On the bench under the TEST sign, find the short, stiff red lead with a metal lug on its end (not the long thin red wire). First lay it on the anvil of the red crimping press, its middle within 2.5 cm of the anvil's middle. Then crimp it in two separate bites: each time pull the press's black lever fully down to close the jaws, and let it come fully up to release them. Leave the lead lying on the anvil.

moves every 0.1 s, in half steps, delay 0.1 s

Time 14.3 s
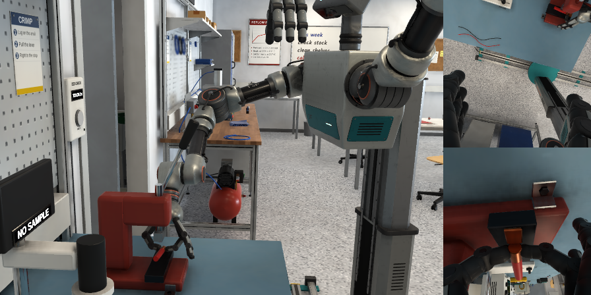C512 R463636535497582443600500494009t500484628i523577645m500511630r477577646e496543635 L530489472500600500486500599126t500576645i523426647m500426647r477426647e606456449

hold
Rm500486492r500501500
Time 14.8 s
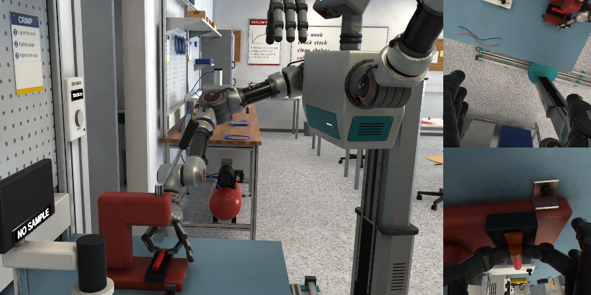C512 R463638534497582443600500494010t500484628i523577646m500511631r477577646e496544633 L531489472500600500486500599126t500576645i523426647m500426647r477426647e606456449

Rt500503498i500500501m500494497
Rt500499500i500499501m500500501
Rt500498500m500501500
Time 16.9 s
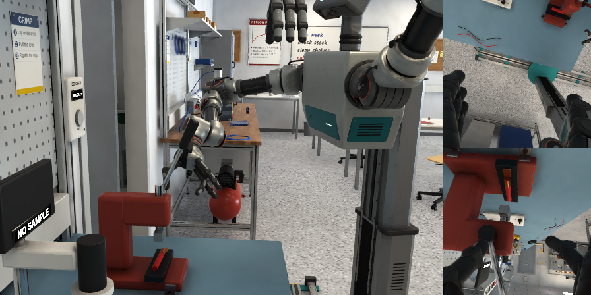C512 R476592554488560421598518498074t500453645i523598633m500545646r477603629e498536680 L530489472500600500486500599126t500576645i523426647m500426647r477426647e606456449

R519398501468492518500i500504496
R516398497468492518500
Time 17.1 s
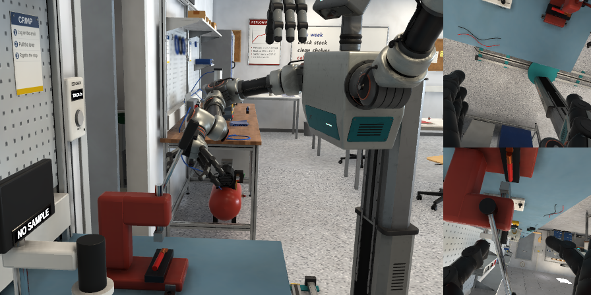C512 R478580555486550415597524499074t500453645i523598633m500545646r477603629e501537686 L530489472500600500486500599126t500576645i523426647m500426647r477426647e606456449

R515398495468492518500
R512400490467492520500
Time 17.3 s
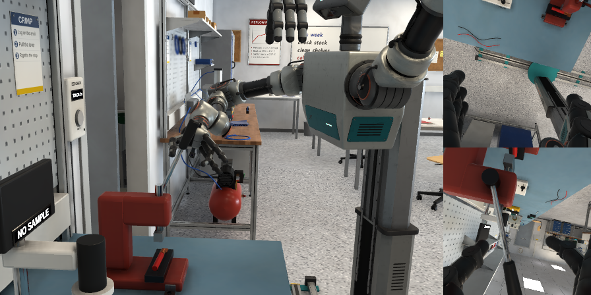C512 R480569554486539409595530498074t500453645i523598633m500545646r477603629e503539690 L530489472500600500486500599126t500576645i523426647m500426647r477426647e606456449

R511408481468492518500i500504496
R505430459475494514500
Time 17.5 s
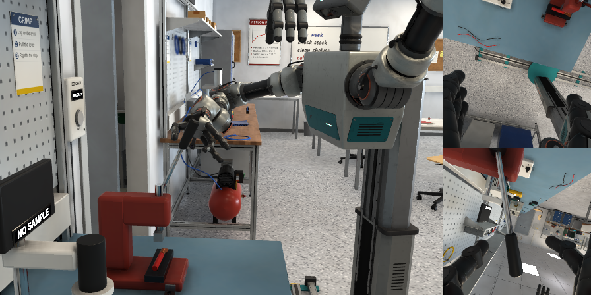C512 R481558553486528405593537497074t500453645i523598633m500545646r477603629e505542692 L531489472500600500486500599126t500576645i523426647m500426647r477426647e606456449

R498456437481496510500
R493484427489498507500i500507494
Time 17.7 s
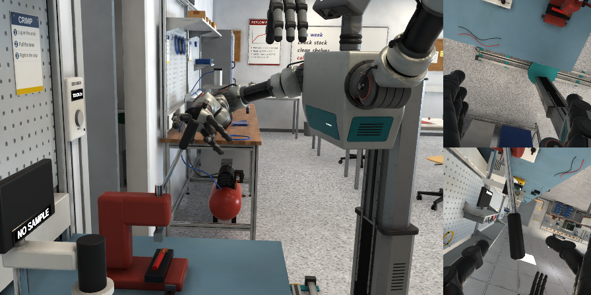C512 R482551548487519403591541496074t500453645i523598633m500545646r477603629e505545690 L531489473500600500486500599126t500576645i523426647m500426647r477426647e606456449

R493502429495500502500
R492508441i500504496
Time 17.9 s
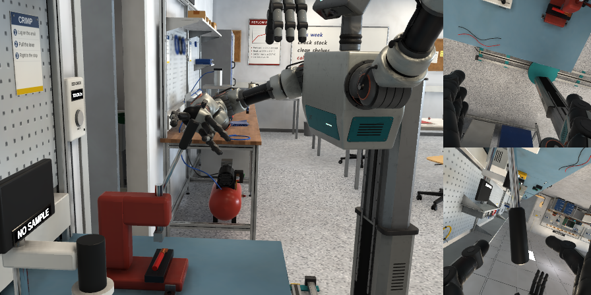C512 R481550542488517402591542496074t500453645i523599633m500545646r477603629e503549682 L530489473500600500486500599126t500576645i523426647m500426647r477426647e606456449

R495508457i500501499
R498504478
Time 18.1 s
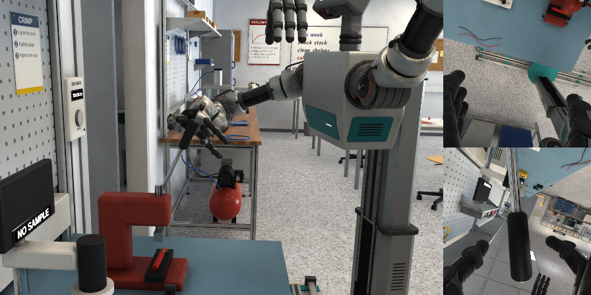C512 R480551535488516402591542495074t500453645i523603629m500545646r477603629e501551676 L530489472500600500486500599126t500576645i523426647m500426647r477426647e606456449

Ri500503497
Ri500503498
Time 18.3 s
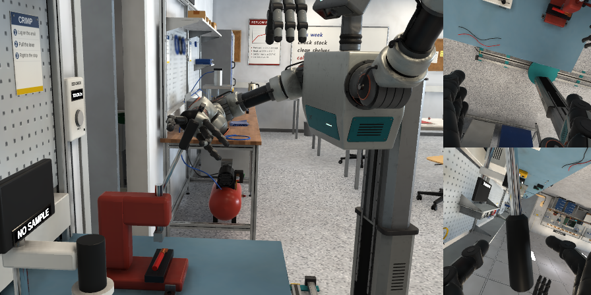C512 R480551532487516402591542495074t500453645i523601631m500545646r477603629e501552673 L530489472500600500486500599126t500576645i523426647m500426647r477426647e606456449

hold
Rt500509500i500498502m500491501r500495504
